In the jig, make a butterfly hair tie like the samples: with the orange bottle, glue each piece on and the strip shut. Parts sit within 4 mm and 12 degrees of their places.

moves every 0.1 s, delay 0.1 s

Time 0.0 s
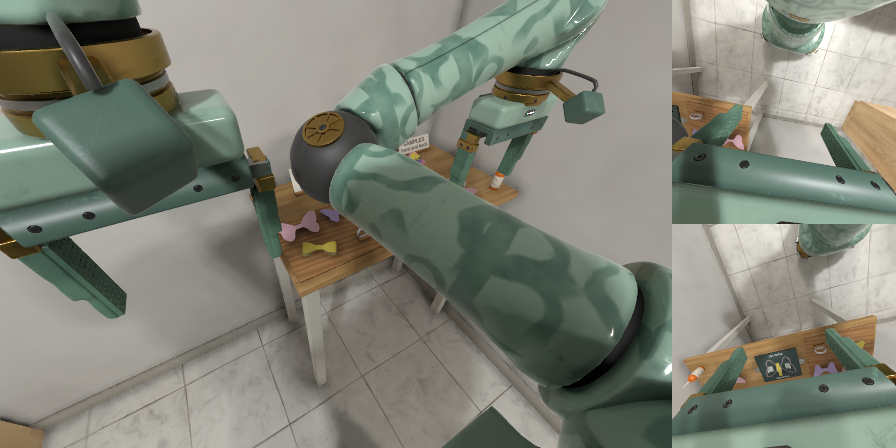C543 R560563344500600500412500452110e500536313 L472549285499600500412499452110e412493246 E472543

hold
R500497499 L500497499
R501490499e502492497 L501490498e504486493
R501482498e504484495 L501482498501500500500e507475489
R502475497501500500500e504478493 L502475497e507472489
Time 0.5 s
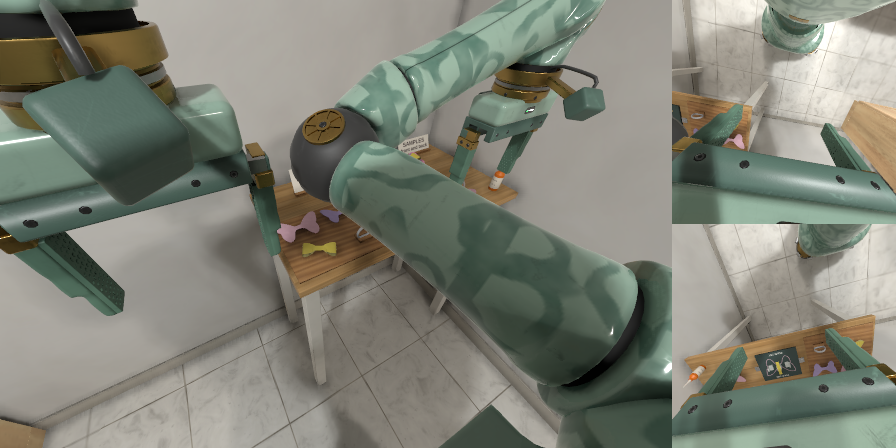C543 R559562344500600500412500452110e500537313 L472548286499600500412499452110e412493245 E472543

R501472498e504475493 L501472498e504479494
R499474500e504476494 L499474500e503482497
R499478501e504479495 L499478501e503481496
R500480500e504481495 L500481500e506478494
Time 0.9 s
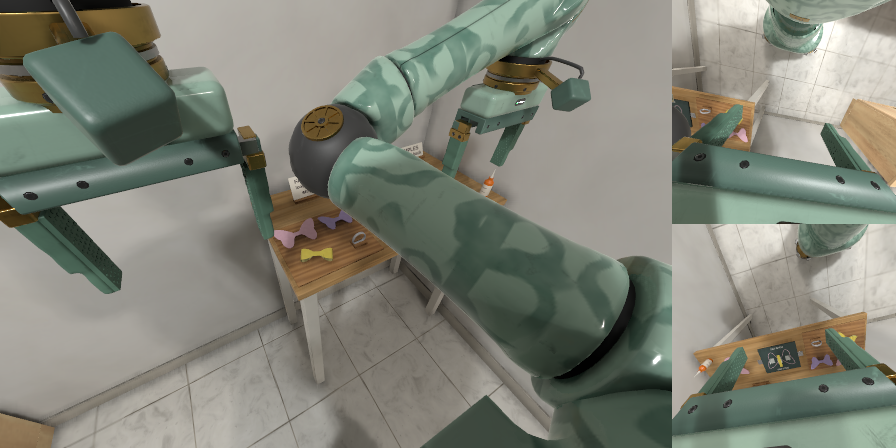C543 R557560348500600501412500452110e500536314 L470547290499600501412500452110e412492246 E472543

R501481499e504482495 L501481500e506477494
R500480500e504481495 L500479500e505478495
R499481500e504482496 L499481501e505477494
R499487500e503488496 L499487501e505479496
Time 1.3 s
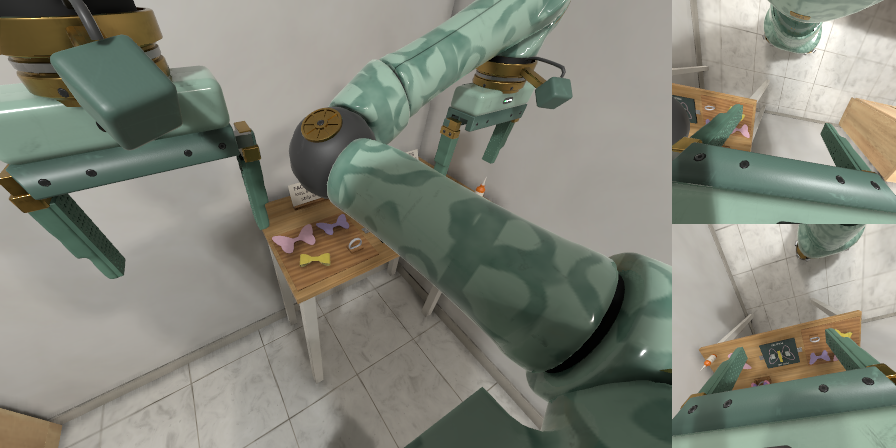C543 R555561352500600501412500452110e499537316 L468547293499600500412500452110e412492247 E472543

R500495501500500500500
L501499500499500500500
hold
L500499500
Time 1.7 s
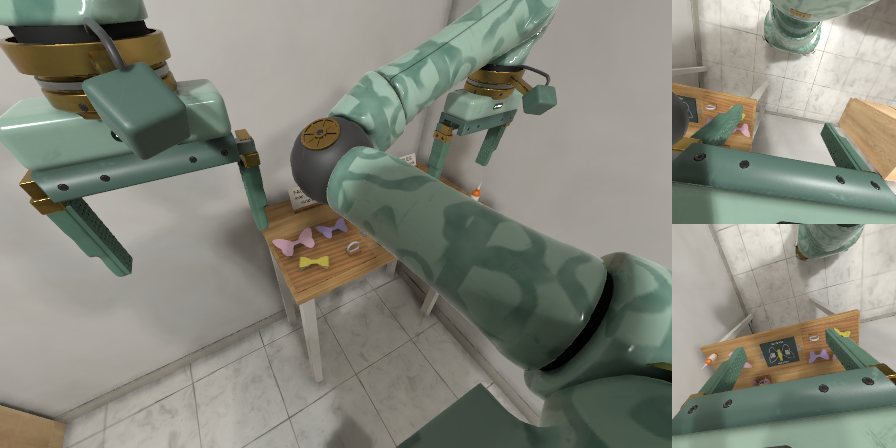C543 R554563353500600501412500452110e500539316 L467550295499600499412499452110e413491248 E472543

hold
hold
R501500499499500500500
R502501498498500499500 L500499500
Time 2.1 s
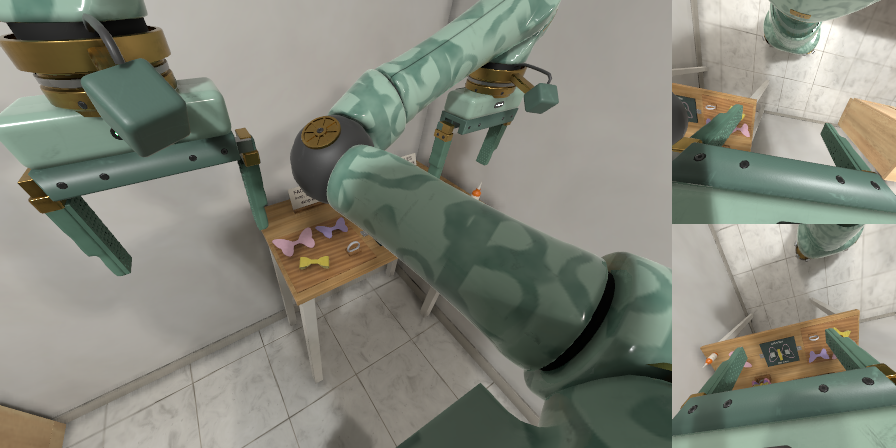C543 R554563353500600501412500452110e500539316 L467549295499600500412499452110e413491248 E472543

R503503495497500497500
R505504493495500495500
R507506492493500494500
R510507490492500493500
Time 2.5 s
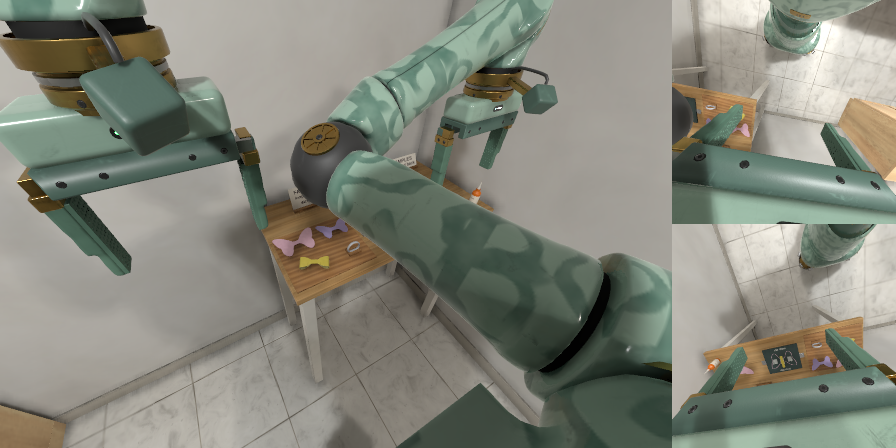C543 R556565351505600494412502452110e499540316 L467549295499600500412499452110e413491248 E472543

R512507487490500491500
R513506485489500489500e502520501
R515506484487500488500e503524502
R518505483486500486500e504524502
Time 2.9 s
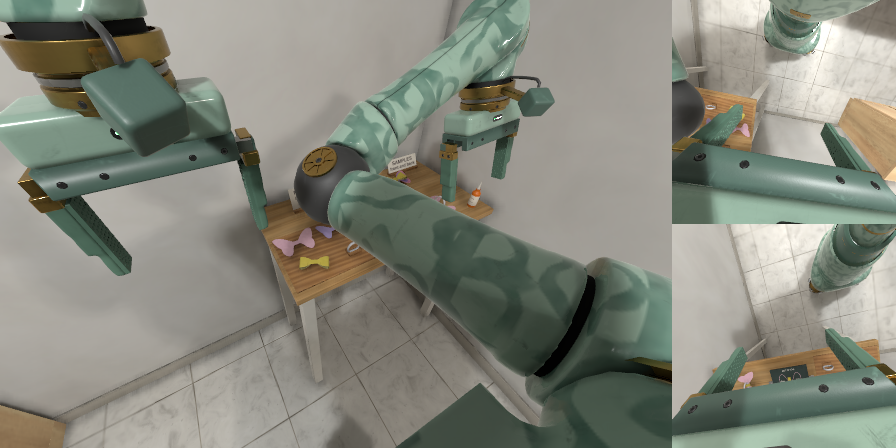C543 R561568346520596479413508451110e500547316 L467550295499600500412499452110e413491248 E472543

R520502482485500485500e504525501
R522497482484500483500e507527501
R525493482483500481500e510530501
R528487484484499480500e513532502
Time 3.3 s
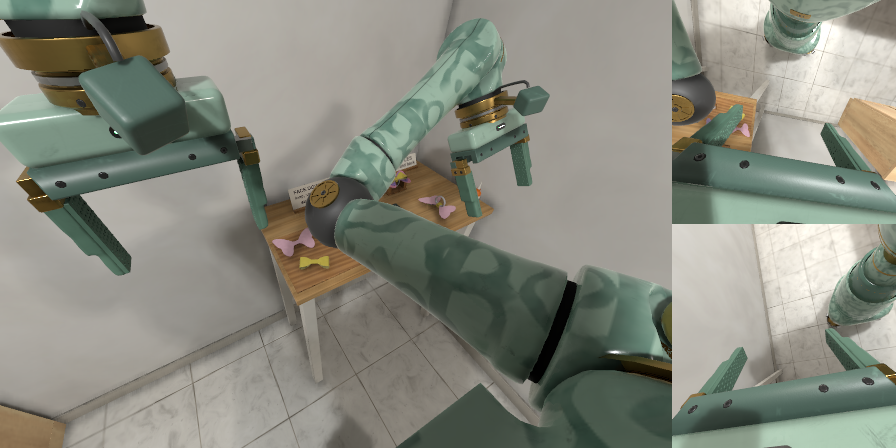C543 R570568338541581459416517449110e502558317 L467549295499600500412499452110e413491248 E472543

R532479486485497478500
R535470489485496475500
R535460493486494473500e531538504
R532452498487492471500e537537504
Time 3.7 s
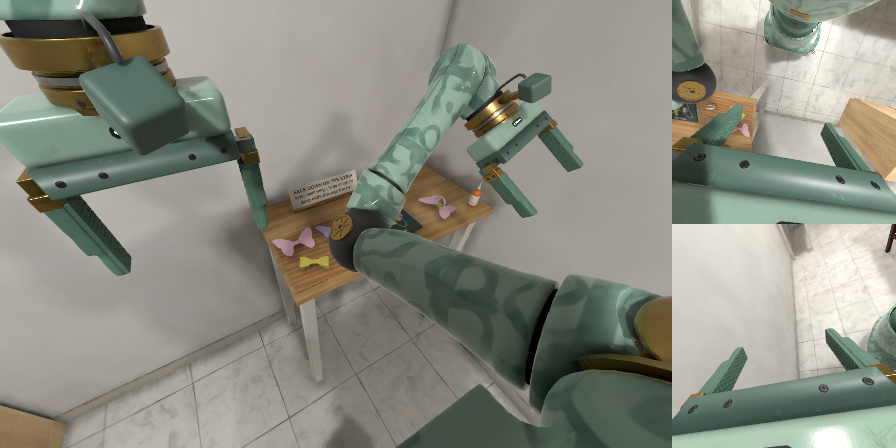C543 R584558333567551446427532440110e509572318 L467549295499600500412499452110e413491247 E472543

R526445502487491470500e540535504
R517440507487489468500e544532502
R504436512485488466500e547531499
R489435518483487463500e550529496
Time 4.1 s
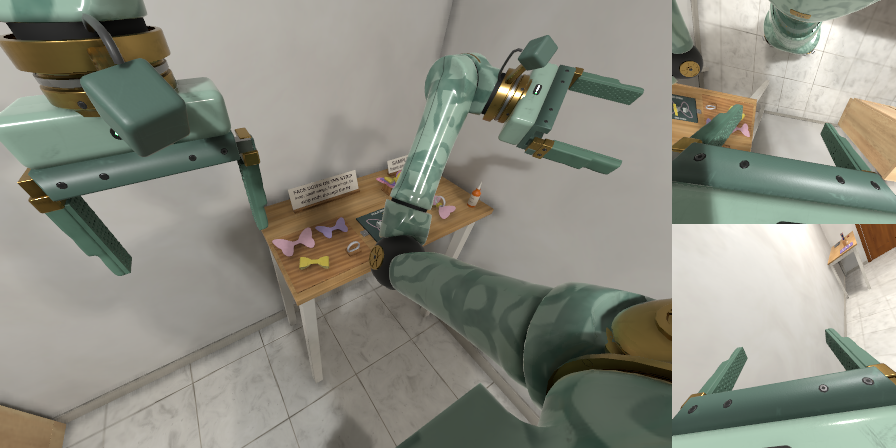C543 R593534335588505452455546424110e526587320 L467550295499600500412499452110e413491247 E472543

R471438524480487459500e554528493
R452445531477487456500e557524490
R432458537474487453500e559520487
R413477542471487450500e562515484
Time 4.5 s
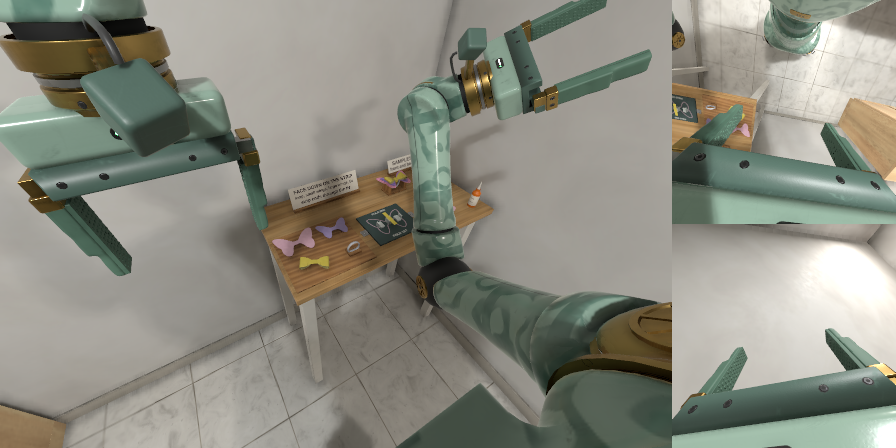C543 R577509347577441477498534406110e548598318 L467549295499600500412499452110e413491248 E472543

R396503545468489446500e564509481
R386531544466493442500e563501481
R388555537468499441500e557494485
R401567528474505441500e548488490
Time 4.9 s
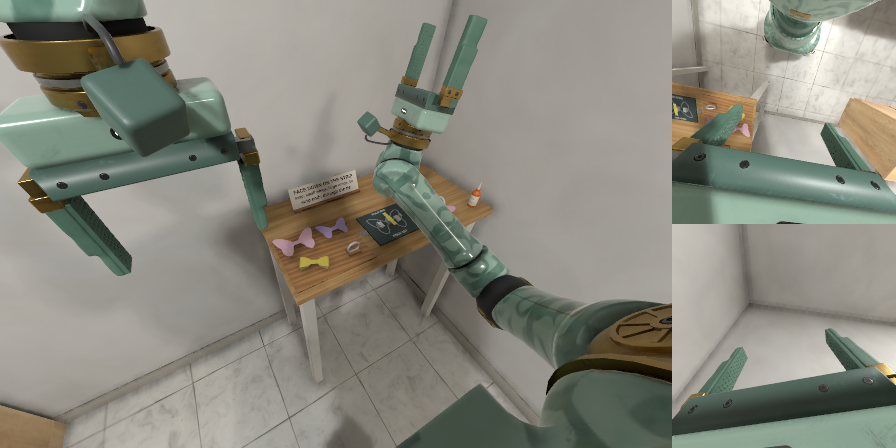C543 R532515365510403523516479404110e573602311 L467550295499600500412499452110e413491248 E472543

R418570520482510442500e540483495
R434568514491512443500e532480500
R447566509499512443500e526479503
R458564505506510444500e521480504
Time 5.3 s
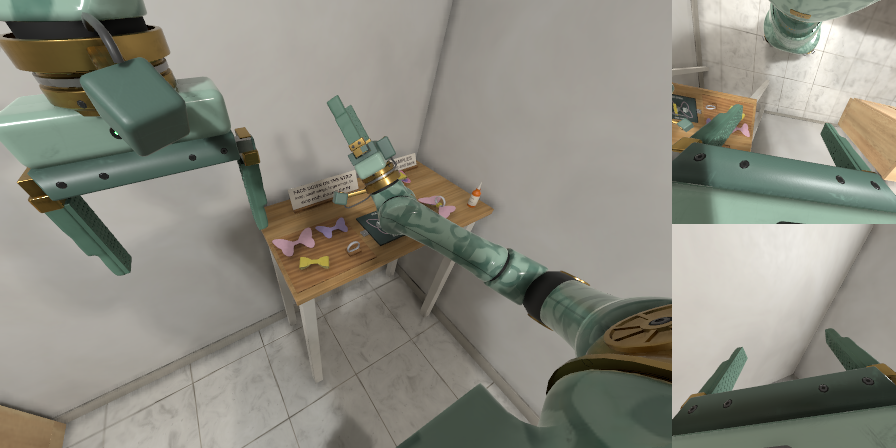C543 R499545373443432546472463411110e589596309 L467549295499600500412499452110e413491248 E472543

R467563500511506445500e516481505
R475562494514501448500e512483506
R480560488514495452500
R483556482513489456500e501490507
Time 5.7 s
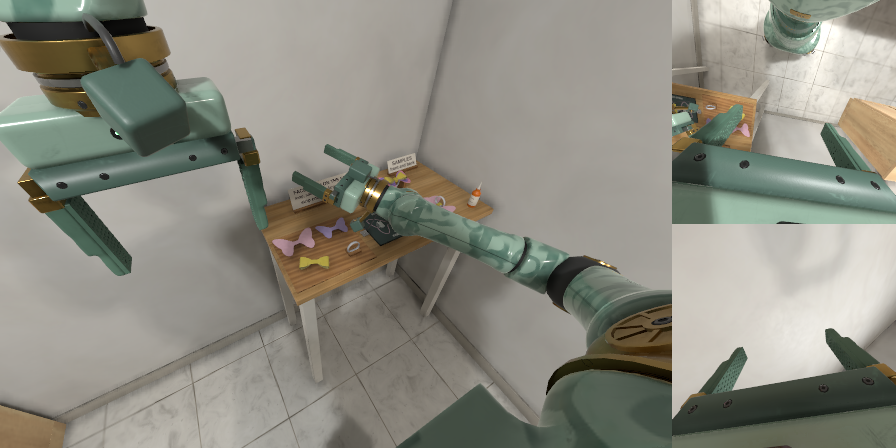C543 R486572372412483544454511412110e596589311 L467549295499600500412499452110e413491248 E472543

R485552477512486460500e496492509
R485546471511482465500e490498510
R484541466510479469500e484503510
R484535463509477472500e479505511
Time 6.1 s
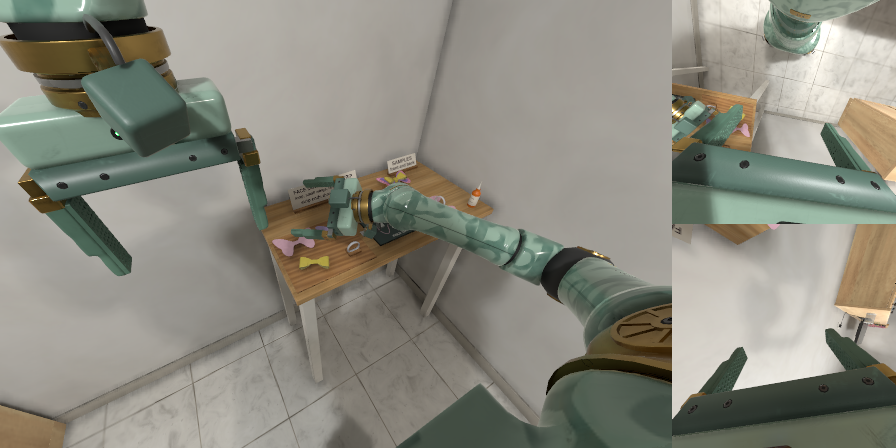C543 R479594361407529524491545411110e594587314 L467549295499600500412499452110e413491248 E472543

R486528463510476474500e475506511
R489524464511475475500e472506512
R493520466512474476500e470504512
R497516469513474477500e469503511
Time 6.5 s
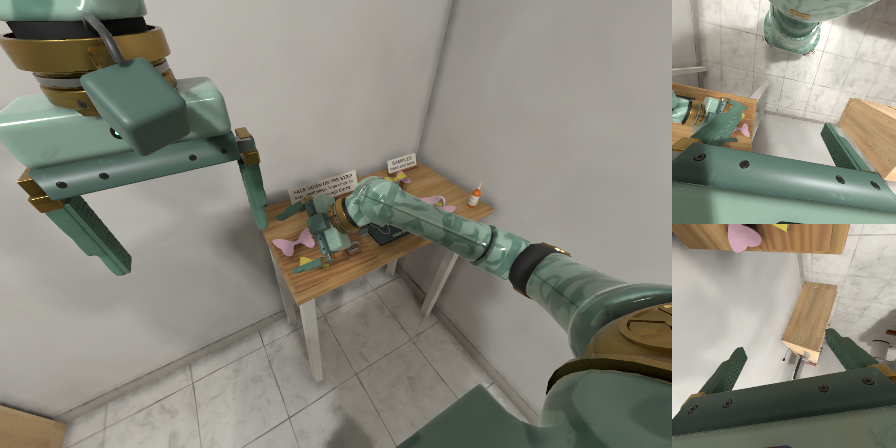C543 R474606346420561500540553425110e584589318 L467549295499600500412499452110e413491248 E472543

R501512474514473478500e469502510
R503510479516473479500e468500511
R504506484518473480500e468497511
R504503487519473479500e466493511
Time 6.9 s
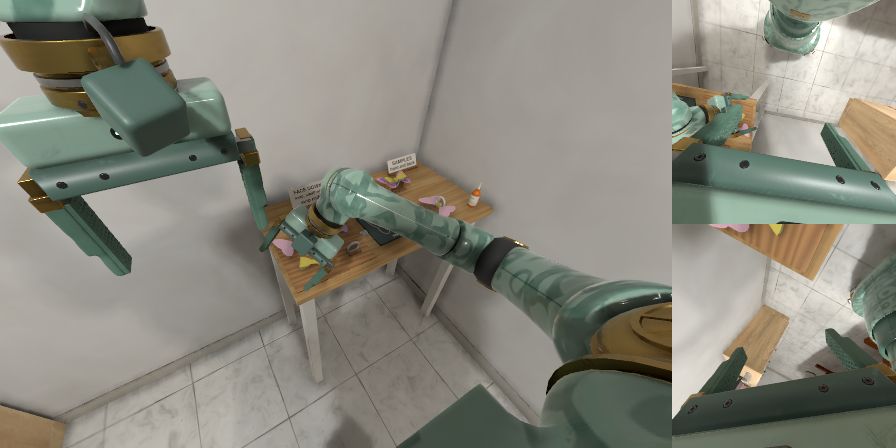C543 R474612335446584489580546462110e571590322 L467549295499600500412499452110e413491248 E472543

R502501488520474477500e462487513
R499500487521479476500e462480516
R498503487518488479500e467475516
R500507487514498483500e476473514
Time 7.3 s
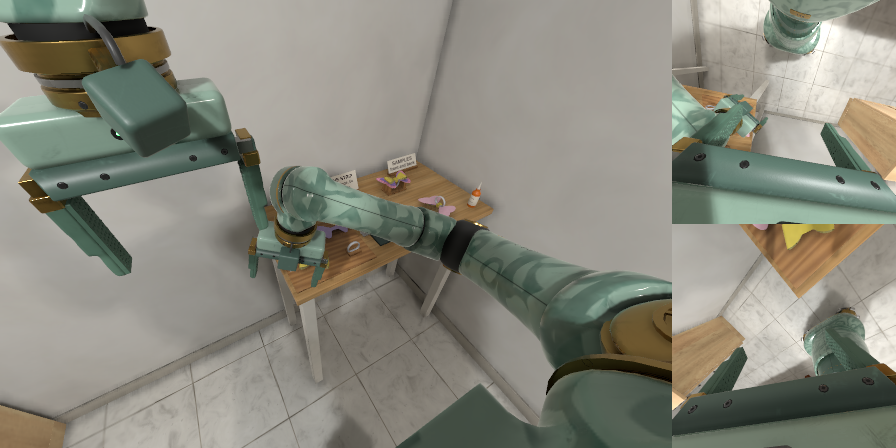C543 R474612330479598504598521503110e555585328 L467550295499600500412499452110e413491248 E472543

R505510489512504487500e482473512
R509512493512506489500e486474510
R513513497512508490500e488474509
R516511501512509490500e489474508
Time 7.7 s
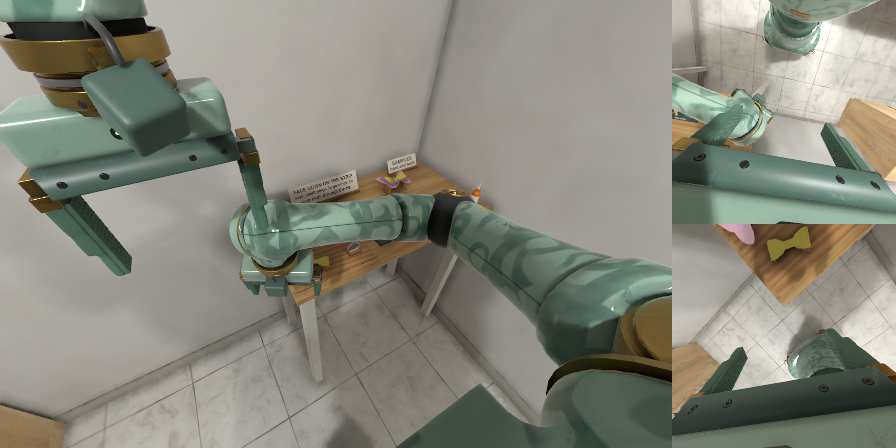C543 R477617326499597523600501500110e546574333 L467549295499600500412499452110e413491248 E472543

R520510505513509491500e490474507
R522509509513509492500e492475506
R524507512513509493500e493476505
R525504514514508494500e494476504
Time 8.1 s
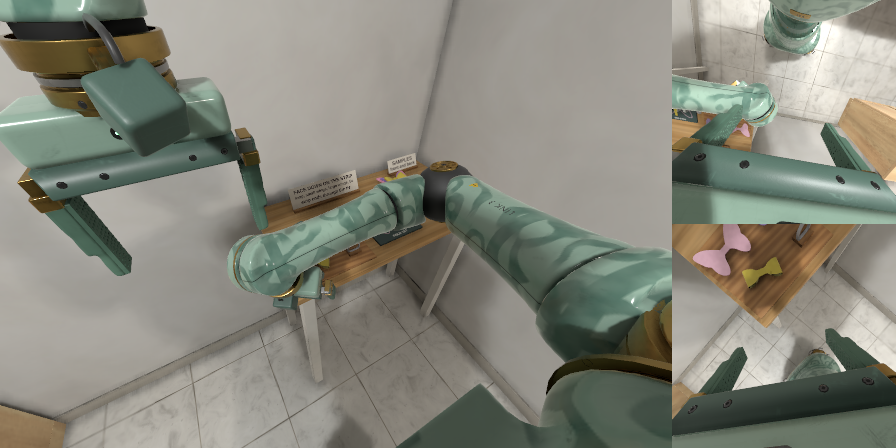C543 R485621329515590541598491485110e542563336 L467549295499600500412499452110e413491248 E472543

R526502516514508494500e495476503
R526500518514508495500e495478502
R526499519513508496500e496479501
R526497519513508496500e496480501
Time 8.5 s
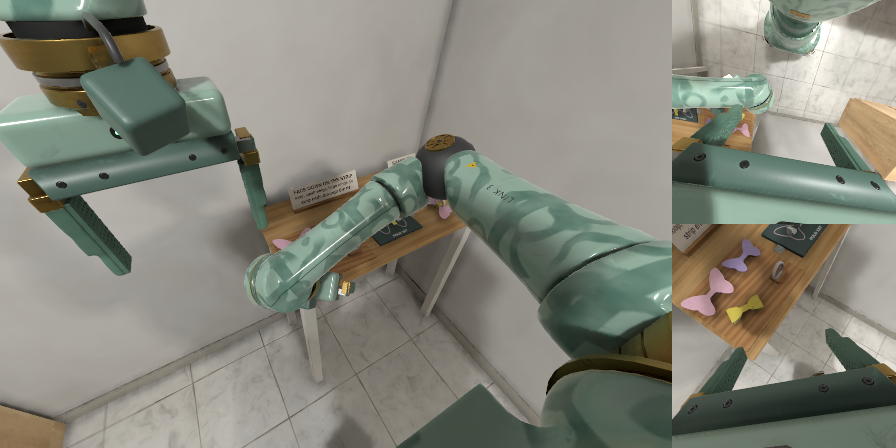C543 R496622337527578556595488471110e540553337 L467549295499600500412499452110e413491248 E472543

R525494519513507497500e497481500
R524493518512506497500e497482500
R523492518511506498500e497483499
R522492516511506498500e497486499
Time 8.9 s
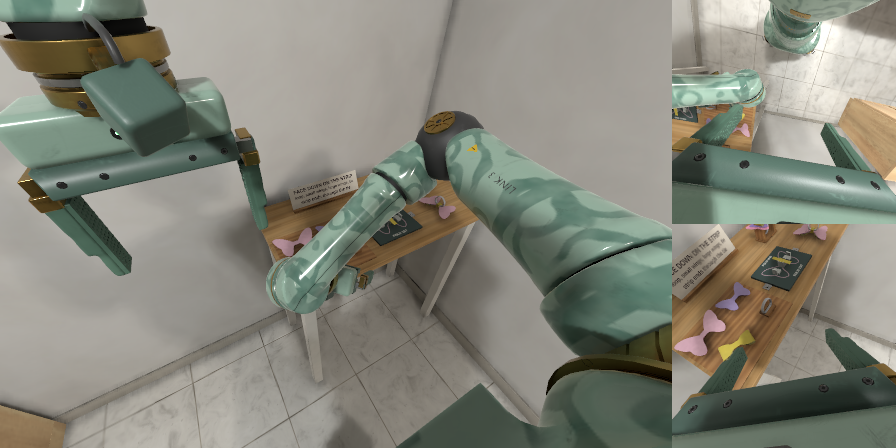C543 R507620345536565567591491459110e539545337 L467549295499600500412499452110e413491248 E472543

R520491515510505498500e498487499
R518492513509504498500e498488499
R516492512508504499500e499489499
R514492510507504499500e499490499
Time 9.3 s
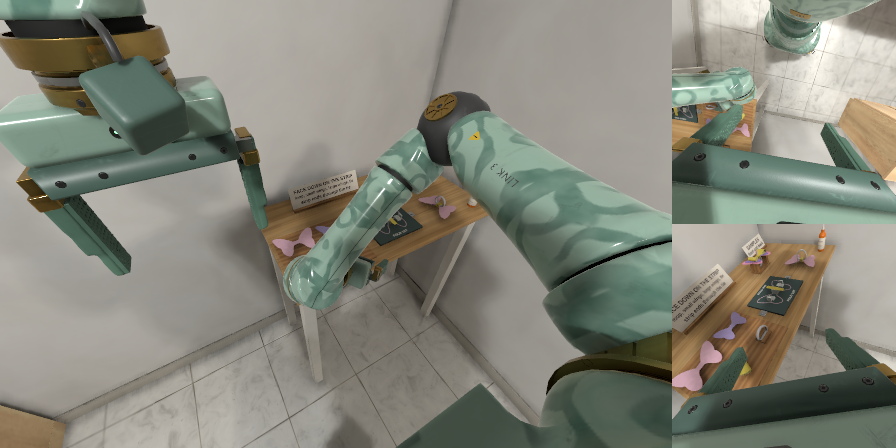C543 R515617352542554573588496452110e539539337 L467549295499600500412499452110e413491247 E472543

R512493508505503499500e500493499
R509494506504502499500e499493499
R507496504504502500500
R505497502
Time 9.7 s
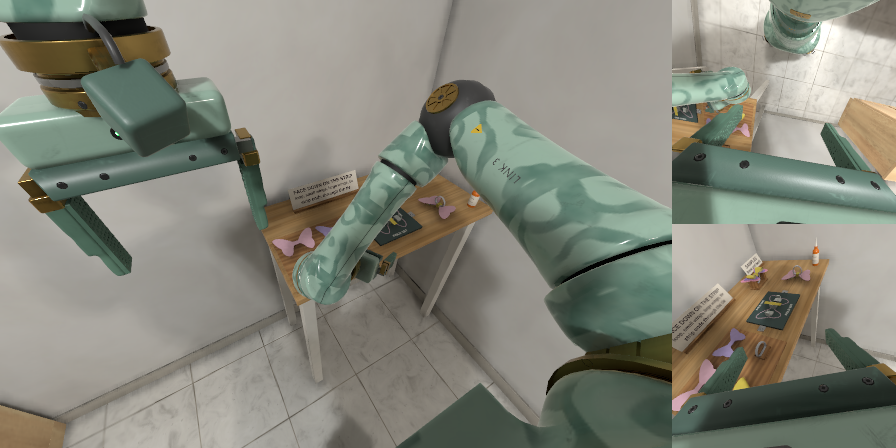C543 R520614355546548575586499448110e539535337 L467550295499600500412499452110e413491248 E472543

R502498501
hold
hold
hold
B502496499
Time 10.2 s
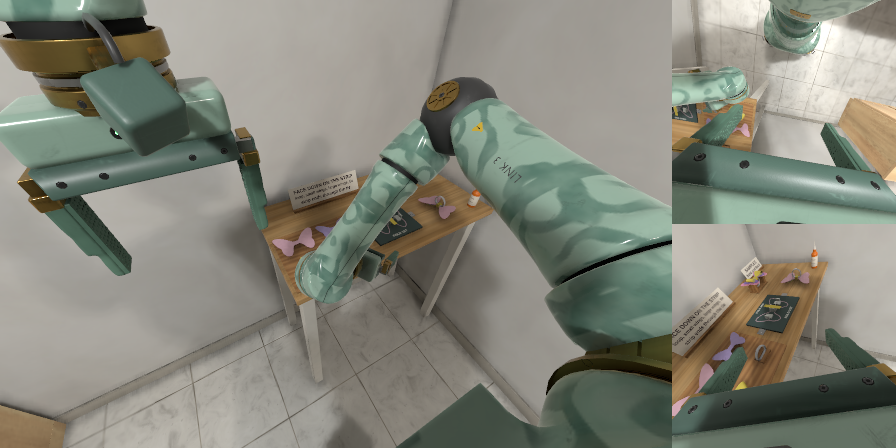C543 R521613356546547575585500448110e539535337 L467549295499600500412499452110e413491248 E472543

B504489498
B508481496
R503501502500500500500 B511472494
B514464492
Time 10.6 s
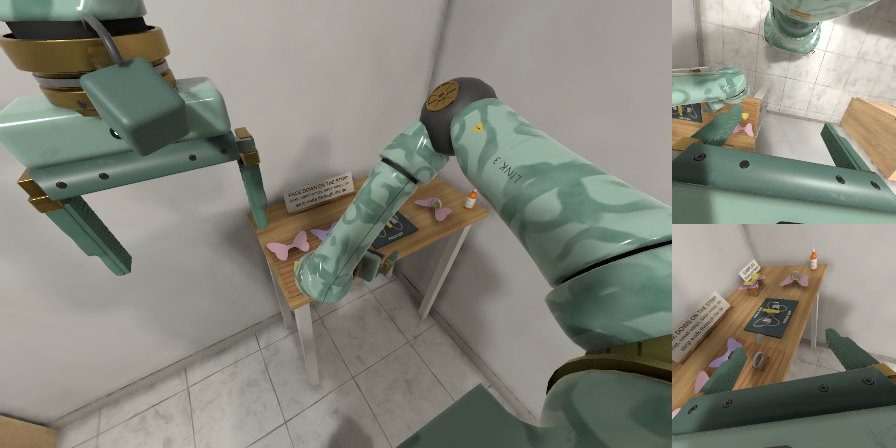C543 R521613356546547575585500448110e538535336 L467549295499600500412499452110e412491247 E472543

B517457491
B520451490
B521446488
B523442487
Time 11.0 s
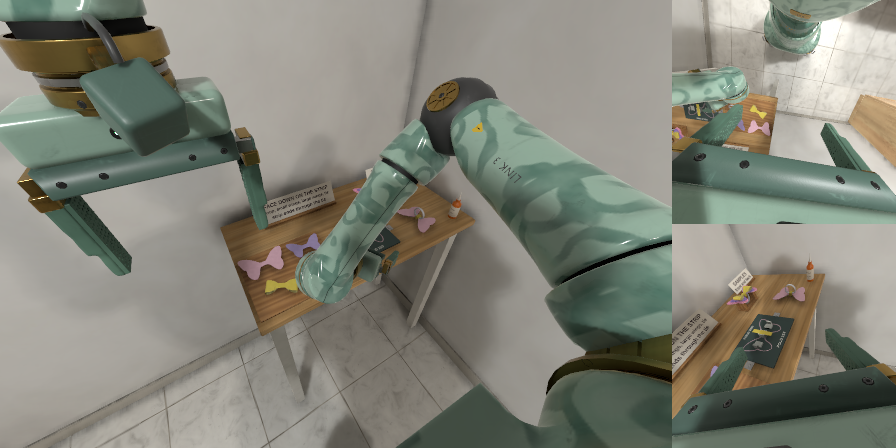C543 R521613356546547575585500448110e537535335 L467549295499600500412499452110e411491245 E472543

B524438487
B525436487
R500500500 B525435486
B526435486
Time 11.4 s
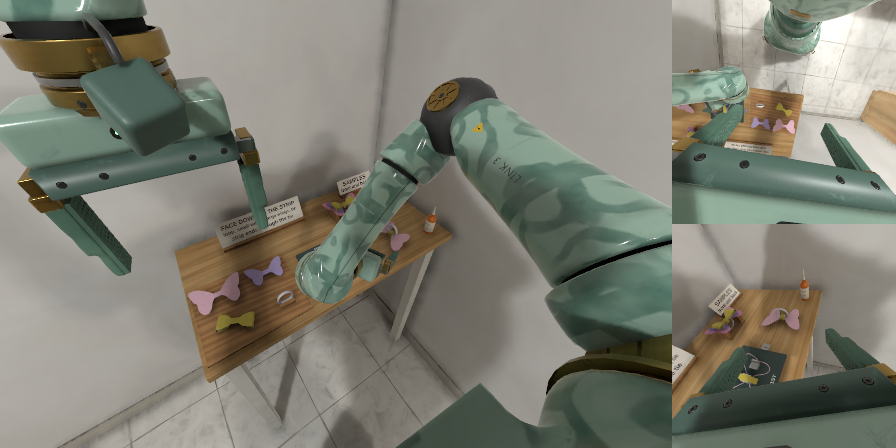C543 R521614356546547575585500448110e536535334 L467549295499600500412499452110e410491244 E472543

B525437486
R500499499 B524439487
B522442488
B520448489
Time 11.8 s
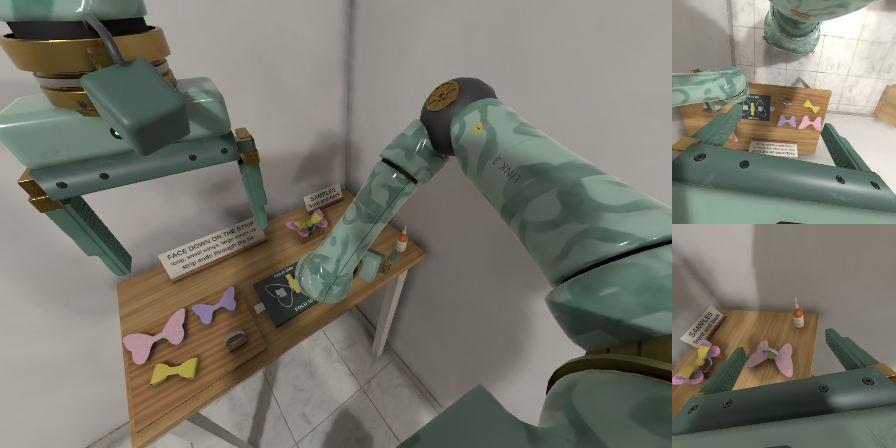C543 R521614356546547575585500448110e536535334 L467549295499600499412499452110e411491244 E472543

B518454490
B516460491
B514467493
B510475495
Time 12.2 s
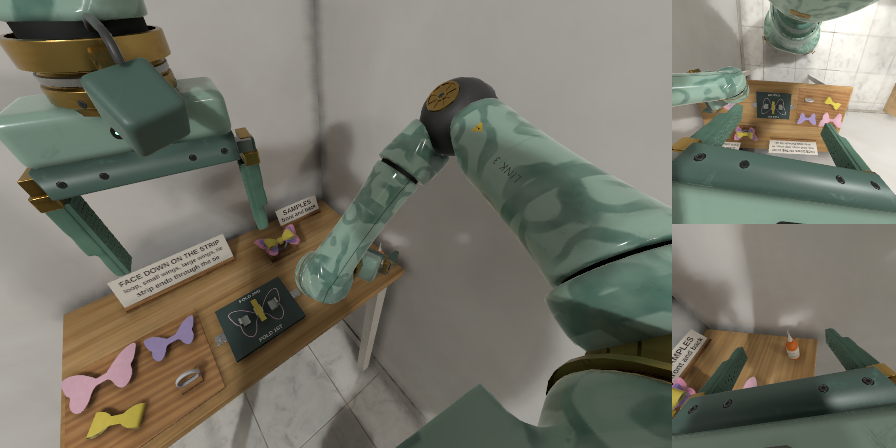C543 R521614356546547575585500448110e537535335 L467549295499600499412499452110e412491246 E472543

B507483496
hold
hold
hold
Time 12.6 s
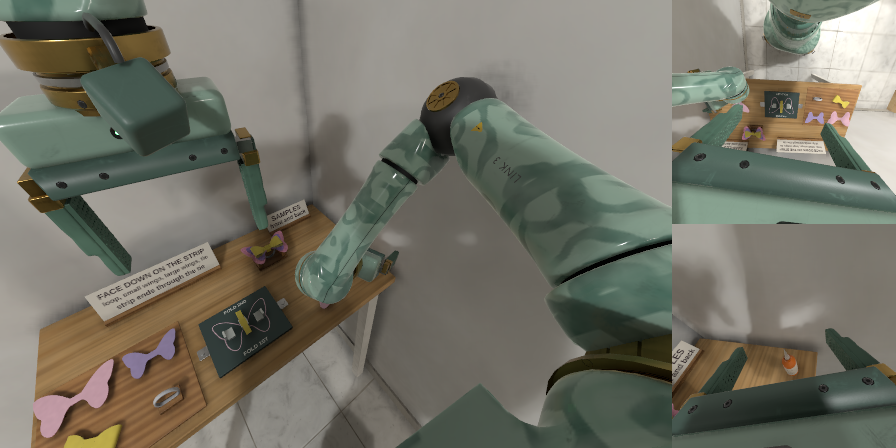C543 R521614356546547575585500448110e538534336 L467549295499600499412499452110e413491247 E472543

hold
hold
hold
hold
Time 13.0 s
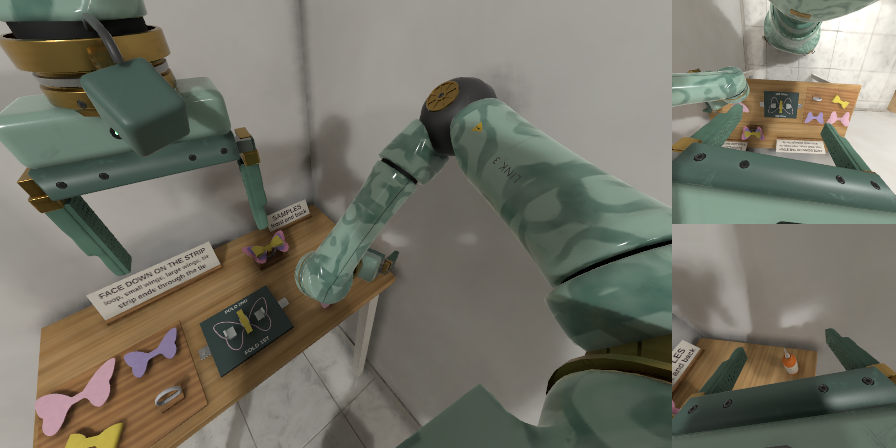C543 R521614356546547575585500448110e539535336 L467549295499600500412499452110e413491247 E472543

hold
hold
hold
E504501
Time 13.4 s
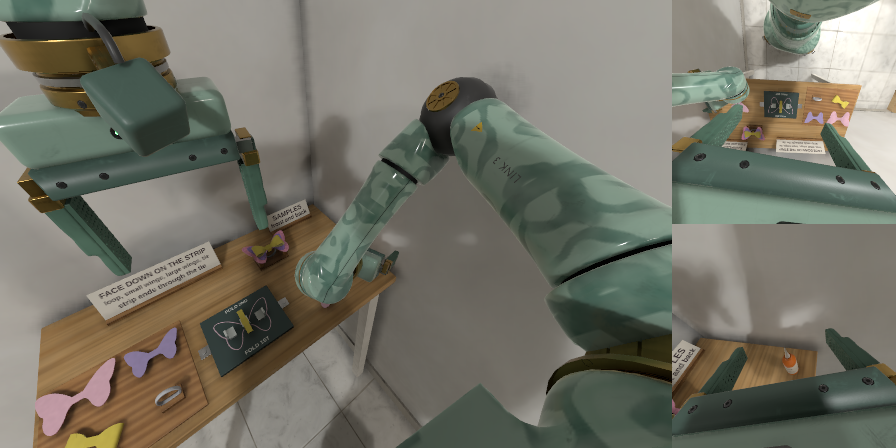C543 R521613356546547575585500448110e539535337 L467549295499600500412499452110e413491248 E472543

E523507
E554516
E586526
E605532
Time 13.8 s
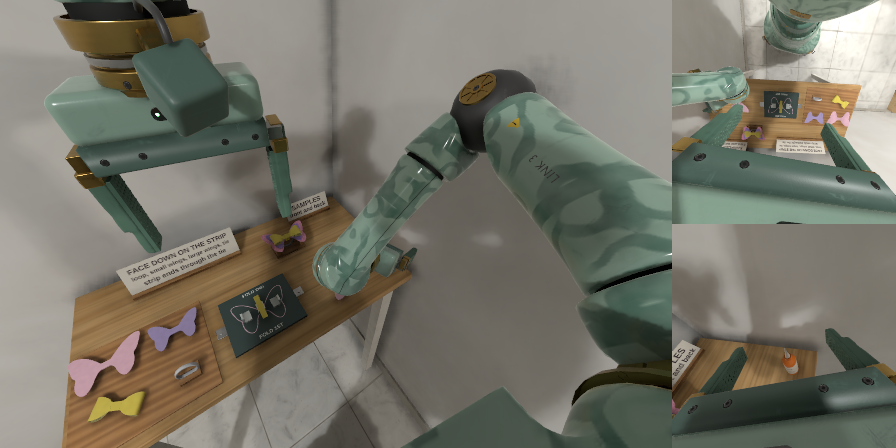C545 R537613353556547568578500437110e552534331 L475549299499600500407499464110e416490259 E480545

E606532
E587526
E554516
hold
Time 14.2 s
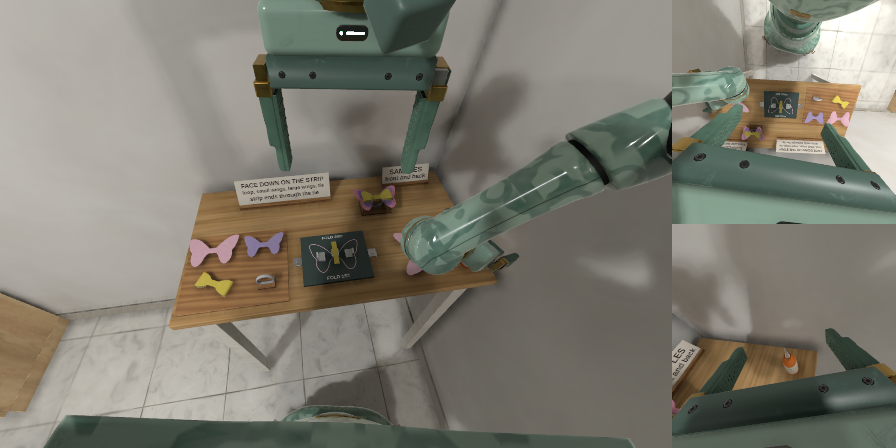C552 R583611328579547539545500411110e588532303 L505547305499600500400499506110e434488293 E504552

hold
hold
hold
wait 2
L489512502500501500487
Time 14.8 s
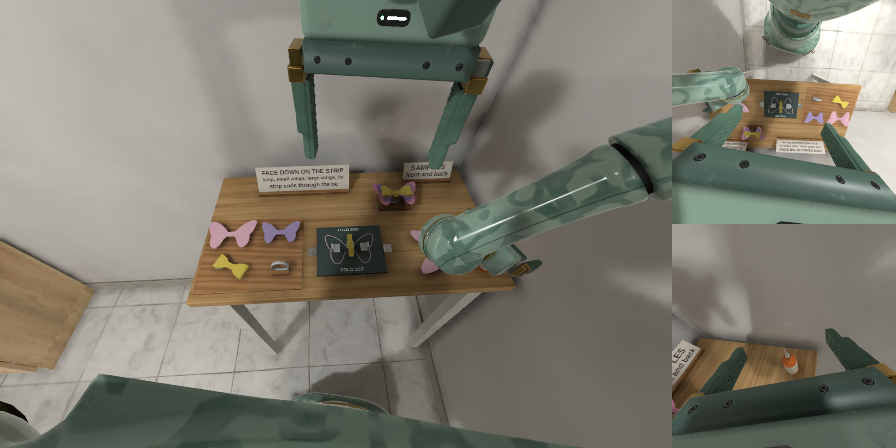C553 R588610324581547535540500408110e592531298 L509546305499600500401499511110e437488297 E507553

L478526504500502500500
L470536506500503500500
L467540507500504500500
L466541507500504500500
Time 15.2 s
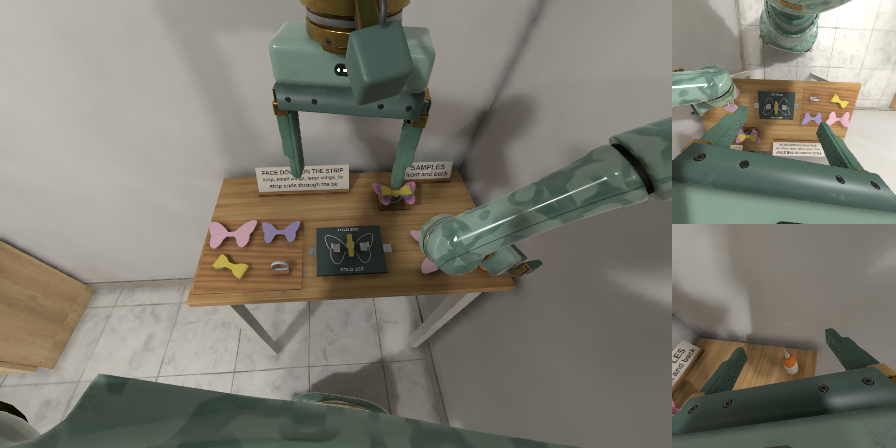C553 R588610324581547535540500408110e592531298 L501556306499600500401499514097e430493300 E507553

L466541507500504500500
L465542507500504500500
L465542507500503500500
L466542507500503500500
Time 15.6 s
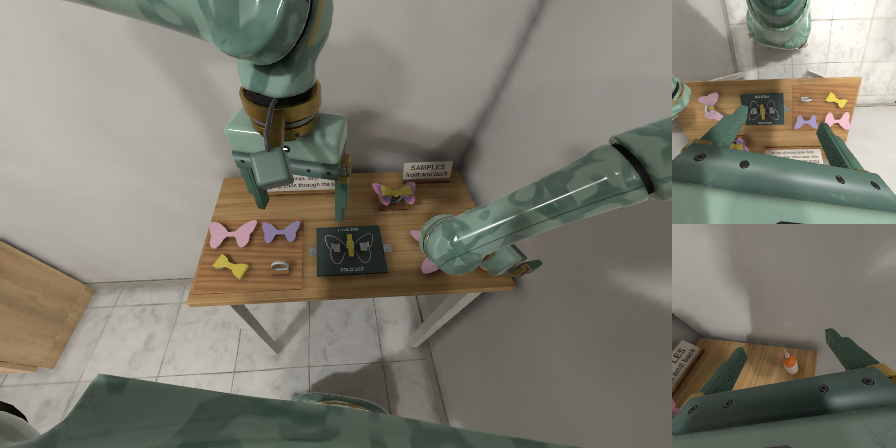C553 R588610324581547535540500408110e592531298 L486575309500600500402500520097e416505305 E507553

L466541507500504500500
L466541507501504500500
L465542508501504500500
L466541507500503500500
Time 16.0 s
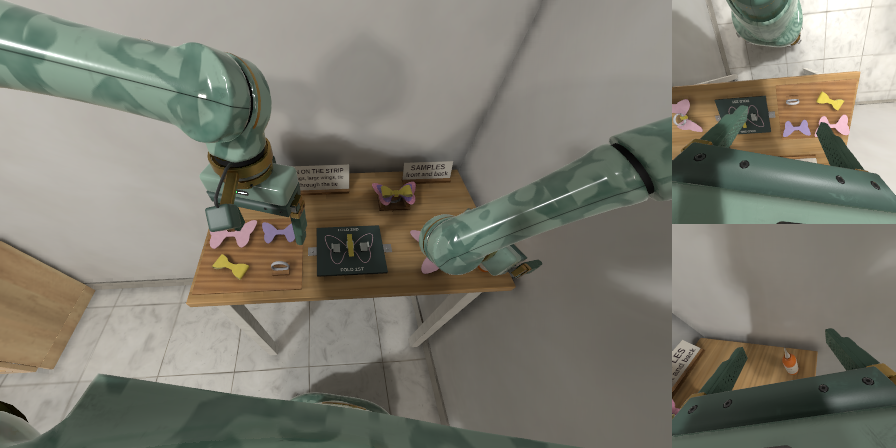C553 R588610324581547535540500408110e592531298 L471593312500600500403500526097e402520304 E507553

L466541507500503501500
L466542507501504501500
L466542507501504500500
L466541508500503500500
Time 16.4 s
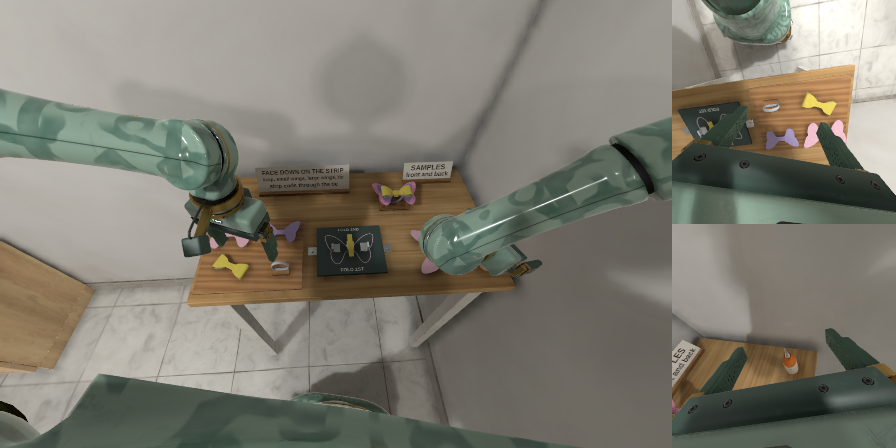C553 R588610324581547535540500408110e592531298 L456612315500600500405500531097e390534299 E507553

L466540508500503500500
L467535507501503500500
L469528506501502500500
L477517505
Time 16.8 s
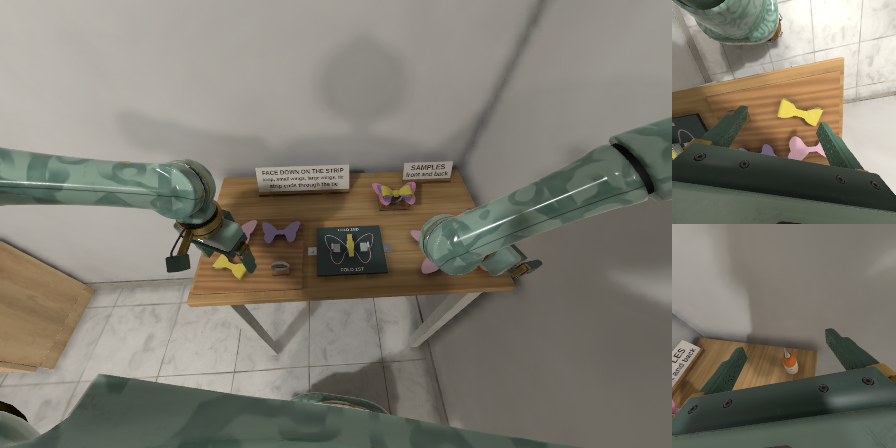C553 R588610324581547535540500408110e592531298 L442629318500600499407500536097e382544291 E507553

L485508503
L492502502
hold
hold
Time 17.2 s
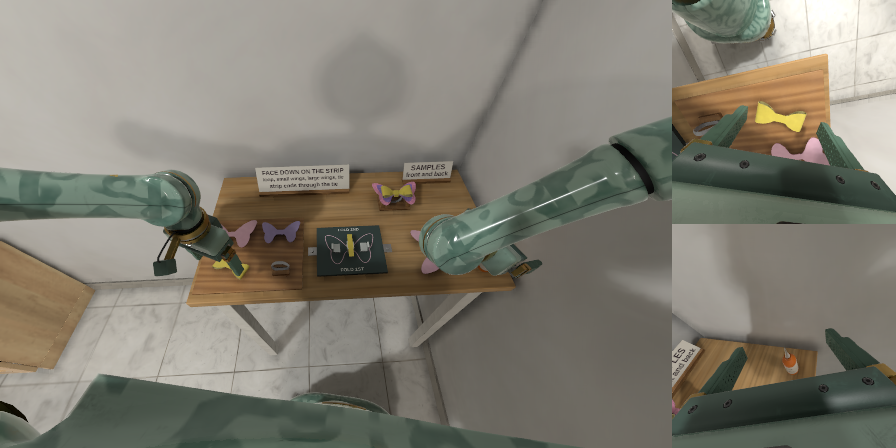C553 R588610324581547535540500408110e592531298 L434634320500600500407500537097e378546287 E507553

hold
L500500499
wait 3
R499500500
R493503502499497501500
R482508505498493503500
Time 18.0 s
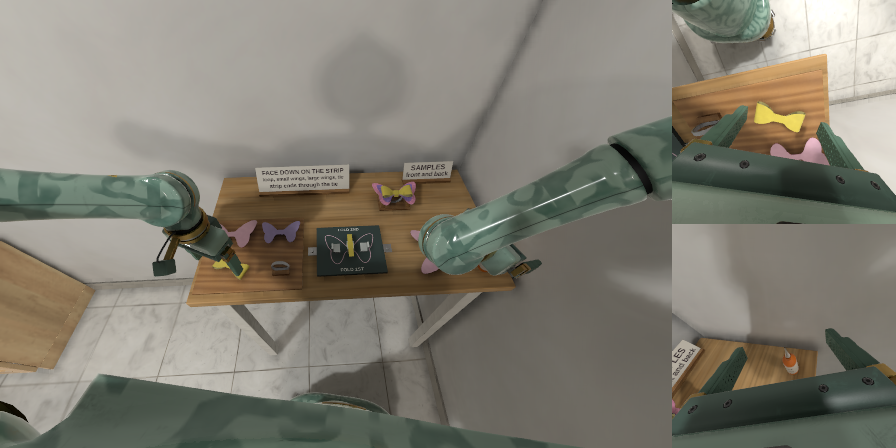C553 R588611324581547535540500408110e592532298 L434634320500600500407500537097e378546287 E507553

R470513508497488504500e497518503
R457516511497483506500e494524504
R444518511497479508500e492530504
R431518511497476509500e491537503
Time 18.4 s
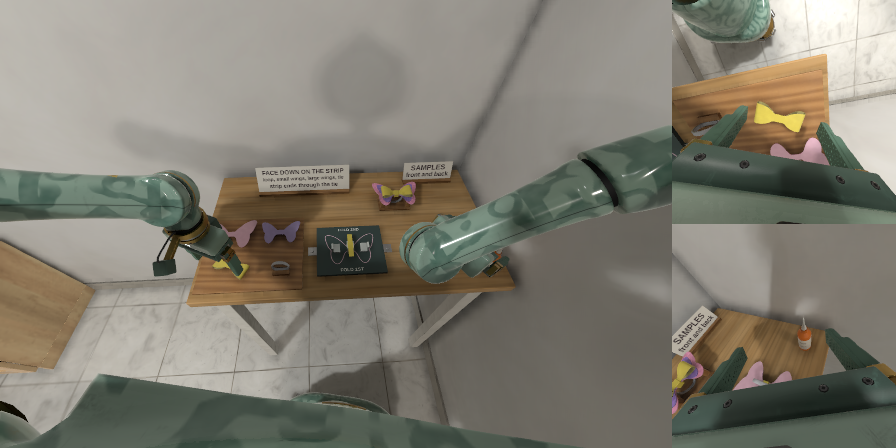C553 R573617328569554548558499418110e589538299 L434634320500600500407500537097e378546287 E507553

R422515510498474510500e489543501
R416509507500474512500e488547498
R413500505503475513500e487551494
R416490505507477513500e485555489
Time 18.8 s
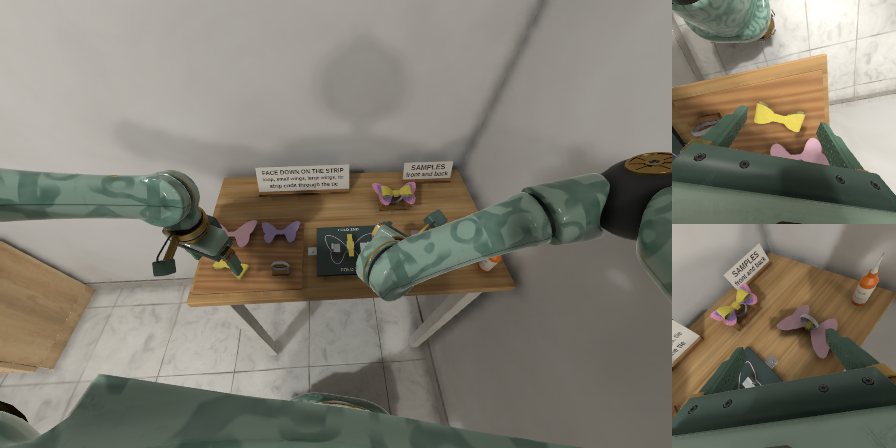C553 R539622331538564567583508444110e584555300 L434634320500600500407500537097e378546287 E507553

R426481505509481512500e485556483
R441473507511486511500e485556478
R460468511513493509500e484554473
R481468514513500506500e483552468
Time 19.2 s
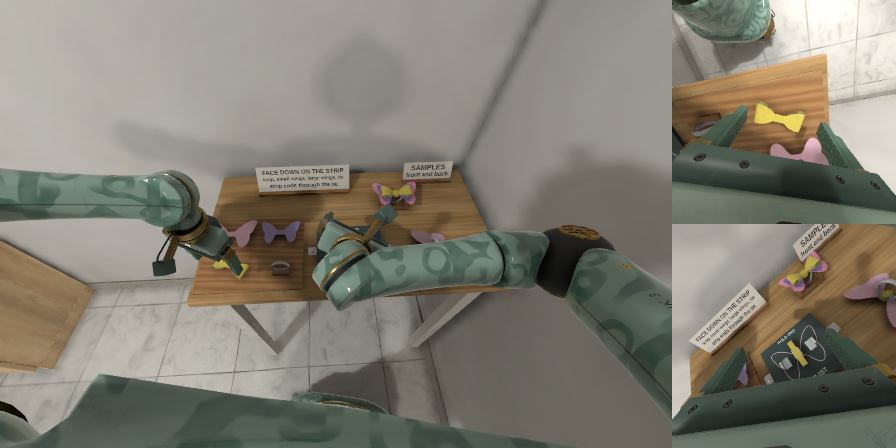C553 R510614334511559580591528468110e577579293 L434634320500600500407500537097e378546287 E507553

R502472515511506503500e483547463
R522480514508511499500e484543460
R539490511505515495500e485538459
R551500505502517491500e486534458
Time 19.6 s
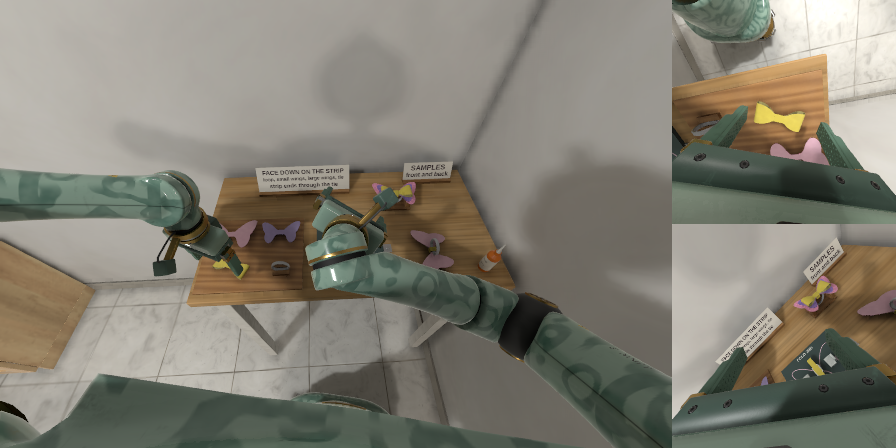C553 R513604340518549585586534462110e569600279 L434634320500600500407500537097e379546287 E507553

R557508499498518489500e487528459
R558513492495519488500e487523462
R555516487493518488500e489517465
R548517483492515488500e490513469
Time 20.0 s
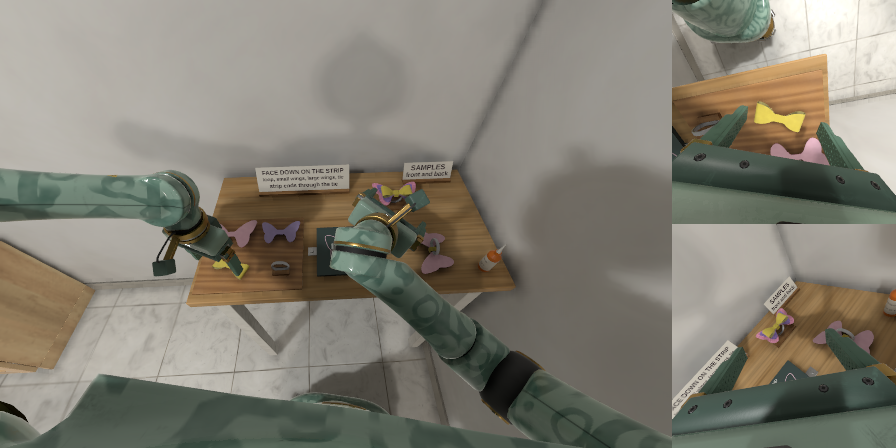C553 R536608339547548575578518440110e564612261 L434634320500600500407500537097e378546287 E507553

R540515483492512489500e492510474
R530511485494509492500e494507481
R520507490496506495500e496504488
R510503495498503497500
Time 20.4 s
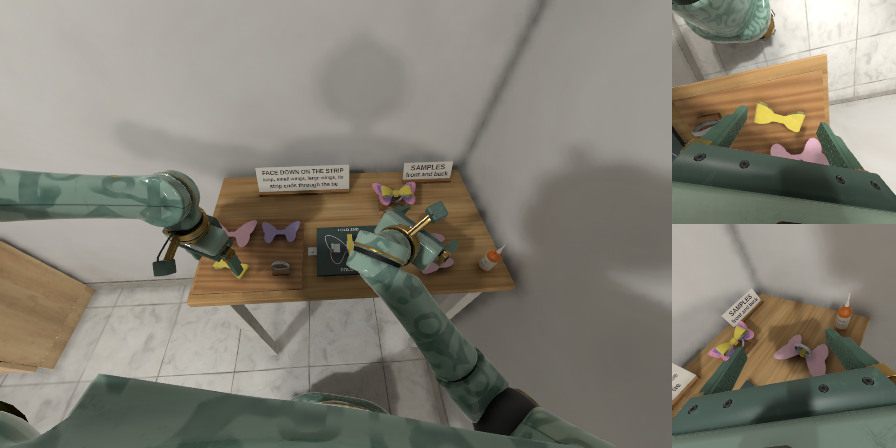C553 R551614333563547561569502427110e561616250 L434634320500600500407500537097e378546287 E507553

R503501498
hold
hold
R503499499500501500460 L501501500
